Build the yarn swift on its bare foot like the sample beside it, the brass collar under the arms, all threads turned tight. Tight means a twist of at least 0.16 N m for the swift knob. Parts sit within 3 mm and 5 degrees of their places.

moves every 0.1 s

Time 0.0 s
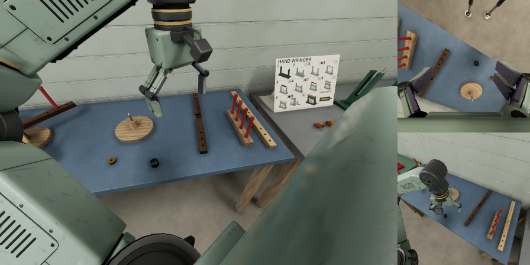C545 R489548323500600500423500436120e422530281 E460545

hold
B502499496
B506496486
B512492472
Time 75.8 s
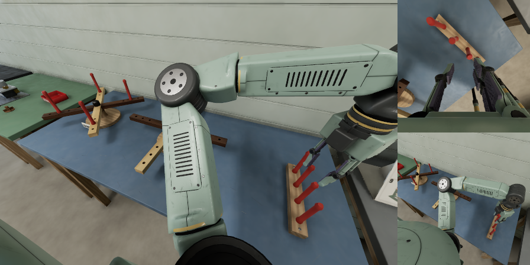C542 R577580300499600500535500406042e491537323 E523542

R513551491500493499500
R506555496
R501551500
R500541500
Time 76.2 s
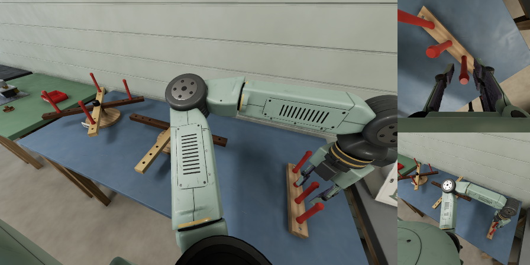C542 R579601298499600500539500408042e494544326 E523542

R500528500
R500514500
hold
hold
hold
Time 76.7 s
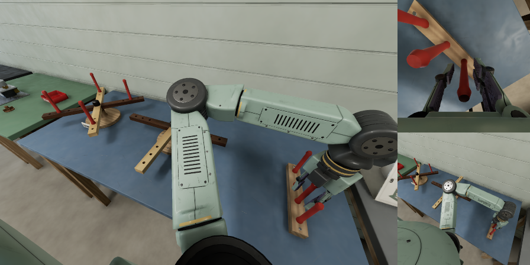C542 R579606298500600500539500408042e494547328 E523542

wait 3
R500502500500500500465
R500504500
hold
hold
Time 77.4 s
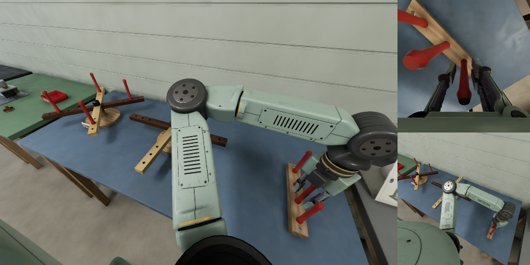C542 R579607298500600500539500408029e494547328 E523542

R500500501
hold
hold
hold
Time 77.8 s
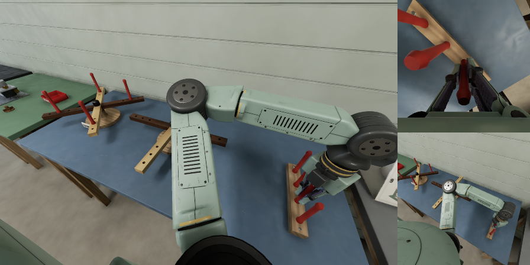C542 R579607298500600500539500408011e494547328 E523542

hold
R500491500
R498480500
R491472505500498500500
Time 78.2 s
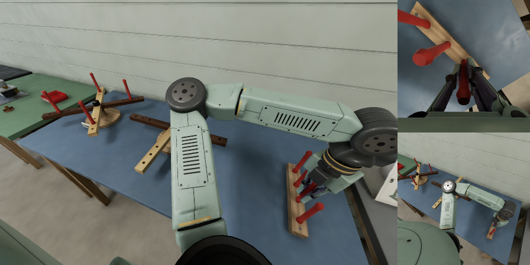C542 R579604298500600500539500408011e494546327 E523542

R482470511500496500500
R470473519500494500504
R461477524500493501500
R455481527500492501500e453507487
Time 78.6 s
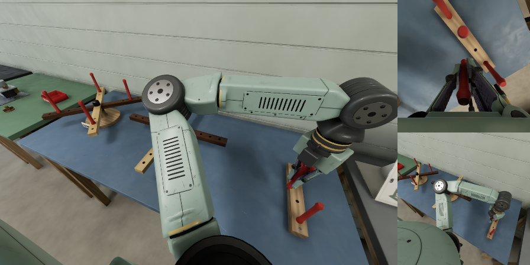C542 R568592305500600500546500411011e480544323 E523542

R454485528500493501500e454510486
R454487529500493501500
R454488529500493501500
R454489528500493501500
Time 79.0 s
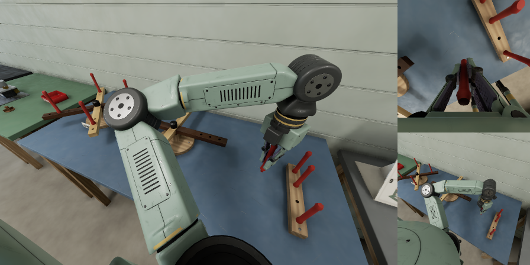C542 R549587317500600500555500416011e461548316 E523542

R454490529500494501500e462496470
R454490529500494500500e465493468
R454490528500493500500e470500473
R453492529500493501500e474499473
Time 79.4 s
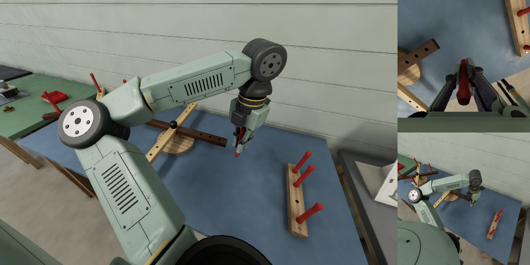C542 R530582329501600499563499422011e447548305 E523542

R453493530501494501500e478493471
R453492530501493501500e481495474
R453492529501493501500
R453494529500494501500e488496481
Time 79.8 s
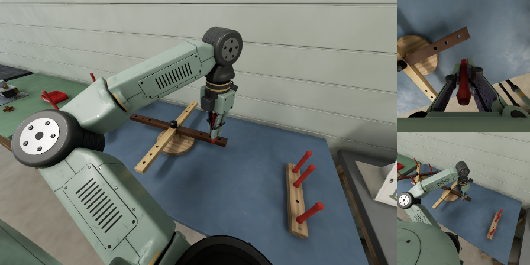C542 R510579341500600500570500428011e439547295 E523542

R453494529500494501500e491489480
R452493529501493500500e493492484
R454494529501493500500
R454496529500493501500
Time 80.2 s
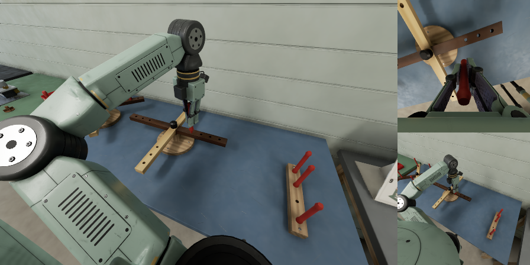C542 R490576353501600500576499435011e435545288 E523542

R454496529500494501500
R452496530501493501500
R453496530501493501500
R454498530501493501500
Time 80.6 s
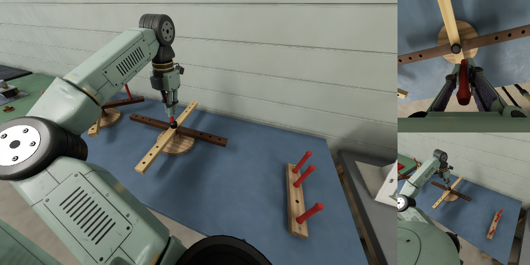C542 R471575365500600500582499443011e435546289 E523542

R453499530500493501500
R454500529500493501500
R454501530501493501500
R454504530501493501500
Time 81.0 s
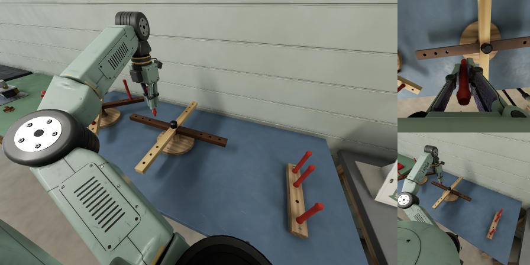C542 R451574377500600499588499452011e439546295 E523542

R455507530501493501500
R462513526501493501500
R470519521501494501500
R483522513501496501500
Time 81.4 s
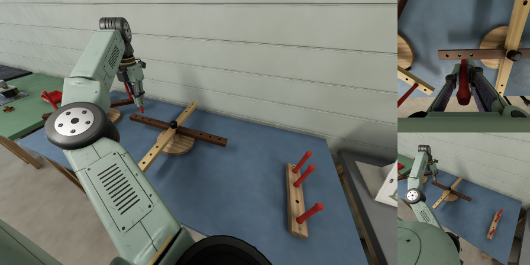C542 R435579387501600500592499461011e445549303 E523542

R494521506
R501514502
hold
hold
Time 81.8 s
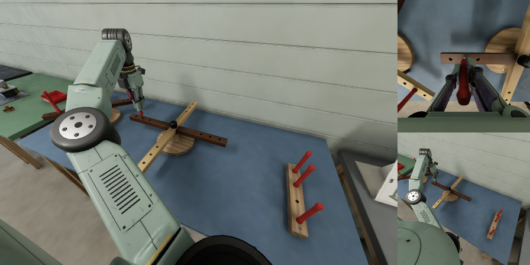C542 R433585389500600500592500462011e444552303 E523542

hold
hold
hold
R500500500
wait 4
R500502500
R499505500
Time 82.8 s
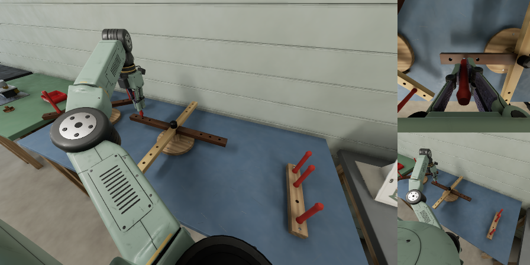C542 R433585389500600500592500462011e444552303 E523542

R499506500
R500505500
R500504500
R500504500
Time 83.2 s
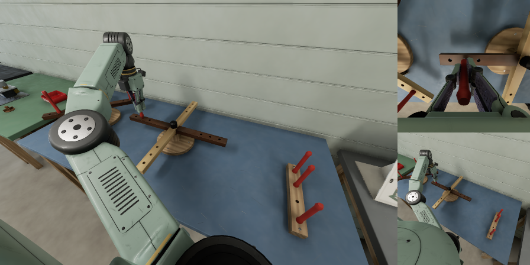C542 R433588389500600500592500462011e443553303 E523542

hold
hold
hold
hold
hold
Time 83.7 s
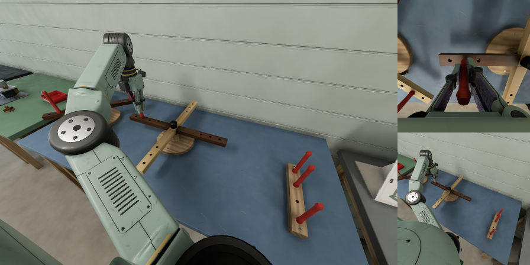C542 R433588389500600500592500462011e443553303 E523542

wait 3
R500501500
R500503500
R500505500
R500506500
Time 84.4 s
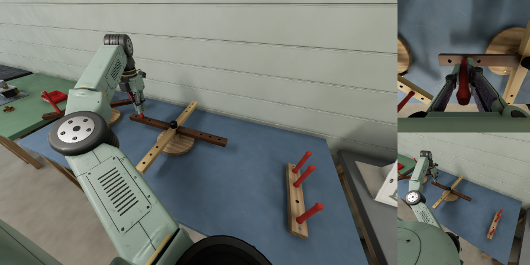C542 R433589389500600500592500462011e442554303 E523542

R500505500
R500503499
R500502499500500500527
R500501500
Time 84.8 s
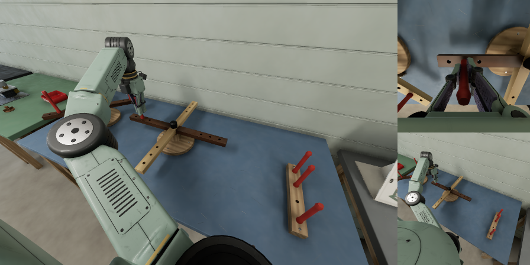C542 R433591389500600500592500462012e441554302 E523542

hold
hold
hold
hold
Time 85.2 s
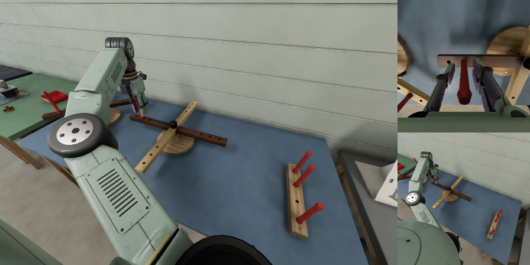C542 R433591389500600500592500462038e442555302 E523542

hold
hold
hold
hold
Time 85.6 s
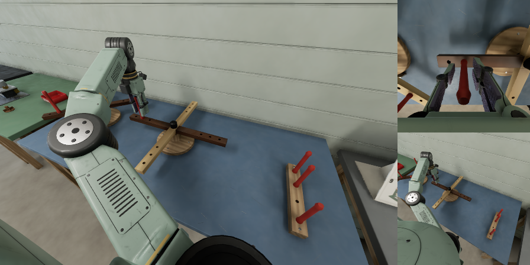C542 R433591389500600500592500462038e442555302 E523542

hold
R500489500
R500477500
R502461500
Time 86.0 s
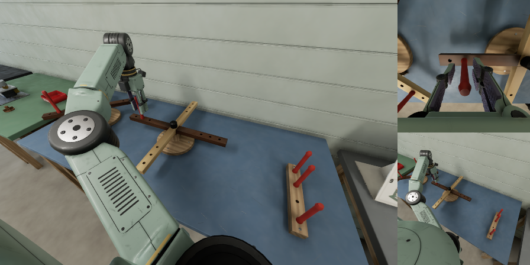C542 R433586389500600500592500462038e443552303 E523542

R505452500
R516449500
R529454499
R541462498
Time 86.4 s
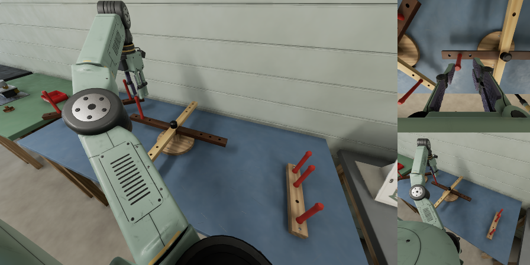C542 R437569389500600500592500462038e453542307 E523542

R547472496
R552480494e505485495
R555485492e504486494
R556489490
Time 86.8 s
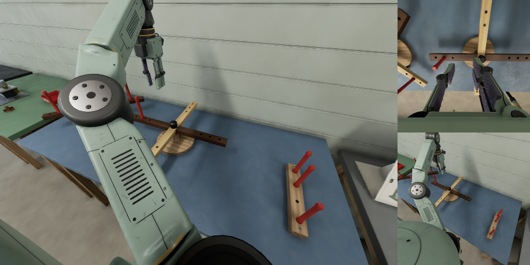C542 R460557386499600500592501462038e456536305 E523542

R557493488
R557497486
R557498484
R556500483
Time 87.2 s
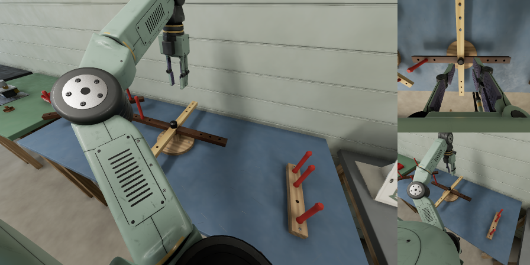C542 R484555380499600500592501462038e457533304 E523542

R555501482
R555503480
R555505478
R553506477
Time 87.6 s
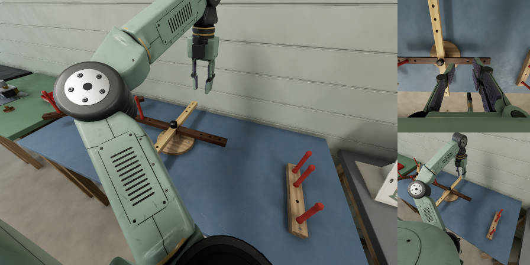C542 R506556372499600500592501462038e459531304 E523542

R553507476
R551507474
R550509473e511506512
R550510471e512508515
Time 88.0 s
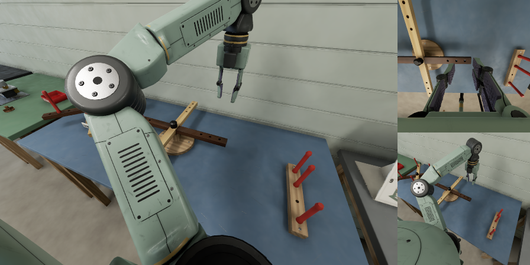C542 R527558362499600501592501462038e464530307 E523542

R550511471
R547511469
R547512467e518508515
R546514467e520510517
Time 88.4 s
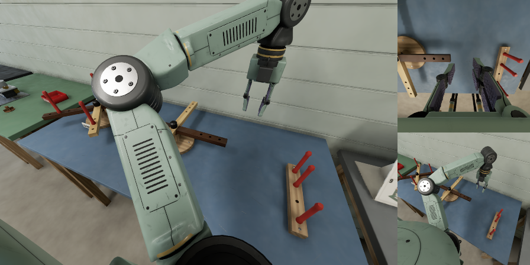C542 R547563348499600501592501462038e470532312 E523542

R544515467e521505513
R543516464e523506514
R541517463e525511517
R540520463e526508515
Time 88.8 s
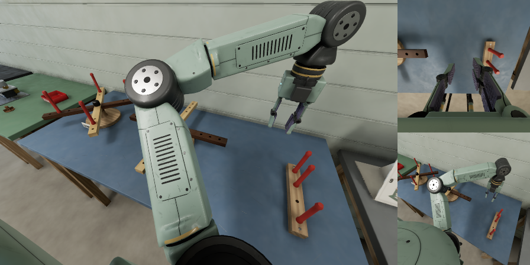C542 R565570334499600500592501462038e480535319 E523542

R538521464e526504511
R536525462e529514515
R532529464e528518515
R526537469
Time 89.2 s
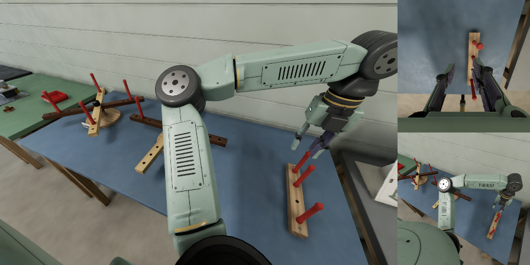C542 R580580318499600500592501462038e492539324 E523542

R519542475
R510549486
R504551495
R500541501
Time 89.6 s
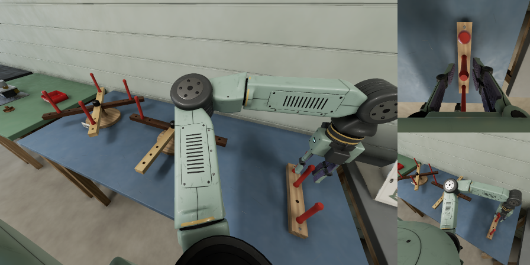C542 R585600311499600500592501462038e497545327 E523542

R499528501500500499469
R499514501
R500506500
hold
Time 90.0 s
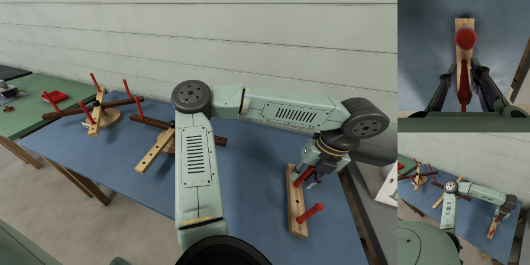C542 R585608312500600500592500462029e496548329 E523542

R500500500
hold
hold
hold
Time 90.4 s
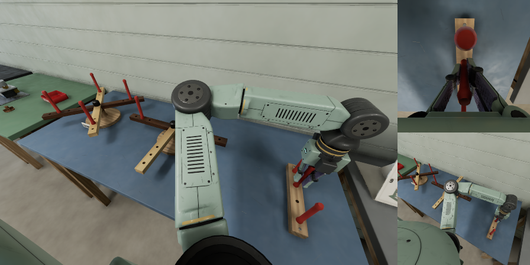C542 R585608312500600500592500462011e496548329 E523542

R500500500500500500496
hold
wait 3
R500491500
R499480501
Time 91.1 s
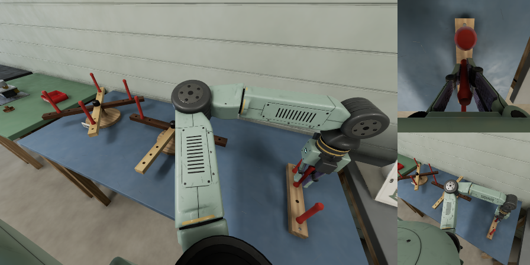C542 R585606312500600500592500462011e496548328 E523542

R492470505
R484465510e484491494
R473467516e474495493
R464472522
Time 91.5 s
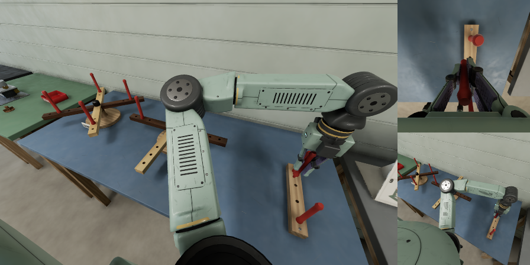C542 R579593315501600500592500462011e490544326 E523542

R458478525
R456481526
R456485527
R456487527
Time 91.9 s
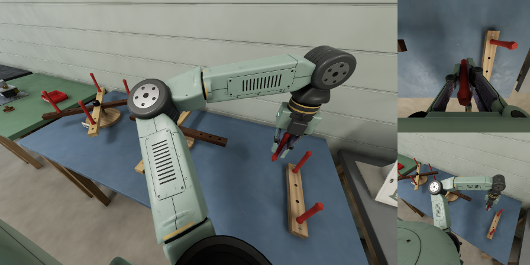C542 R561585326501600500592499462011e473545321 E523542

R455489528
R456490527
R454491528e469496479
R454492527500500501500e471494478
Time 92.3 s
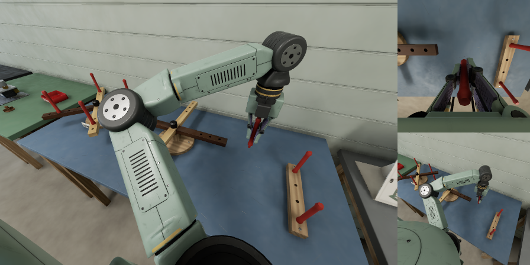C542 R543581338501600500592499462011e459547314 E523542

R454493527
R456495527
R454497528e480495479
R456500527e482493479
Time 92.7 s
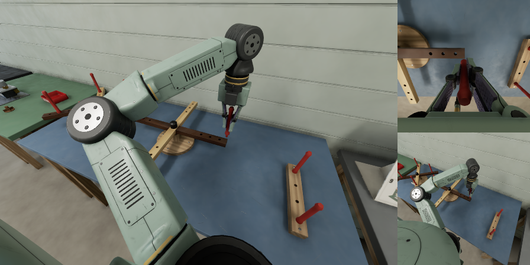C542 R524579349500600500592500462011e450547307 E523542

R462504523
R473510517
R485516509
R495517503
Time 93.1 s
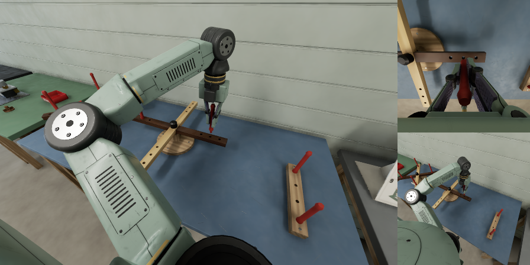C542 R512582356500600500592500462011e445548303 E523542

R500511500
hold
hold
hold
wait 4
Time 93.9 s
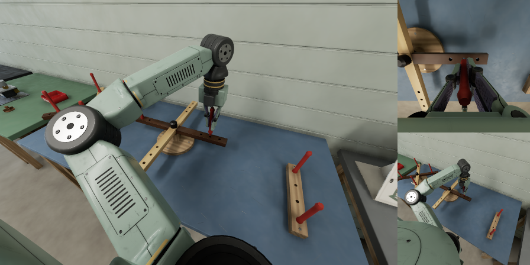C542 R512585356500600500592500462011e444550303 E523542

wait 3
R500503500
R500505500
R500506500
R500504500
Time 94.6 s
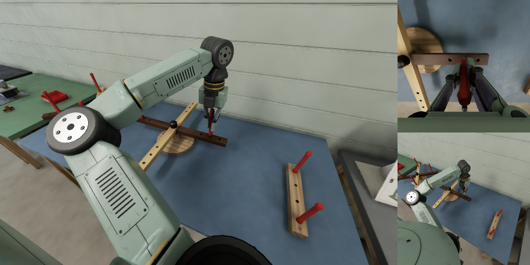C542 R512586356500600500592500462011e444550303 E523542

R500504500
R500504500
hold
hold
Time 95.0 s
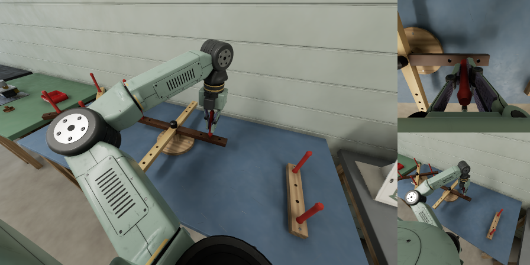C542 R512588356500600500592500462011e443551303 E523542

hold
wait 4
R500503500
R500505500
R500506500
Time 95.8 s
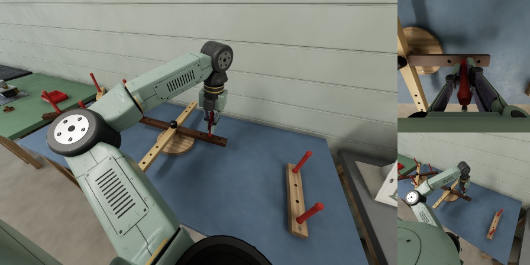C542 R512589356500600500592500462011e443552303 E523542

R500506500
hold
R500502500500500500527
hold
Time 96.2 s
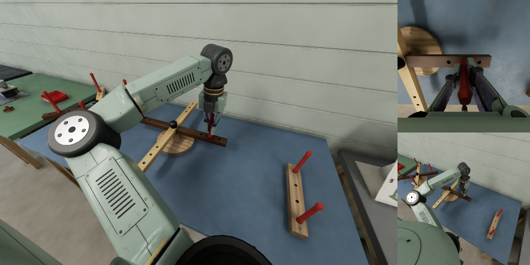C542 R512591356500600500592500462014e443552303 E523542

hold
R500500500
hold
hold
